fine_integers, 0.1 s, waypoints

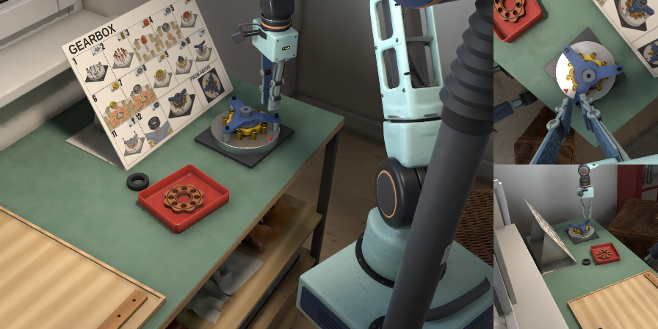R 535 -144 126, -1 0 -100, 98 -18 -1, 19. Base. Camera -346 660 903, 59 -50 -63, -62 -78 4
53537,-14376,12580,-24132,-20034,46,1911,0,0,0

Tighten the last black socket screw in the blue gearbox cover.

53101,-16167,10534,-16000,-27055,4,1912,-48,31,0
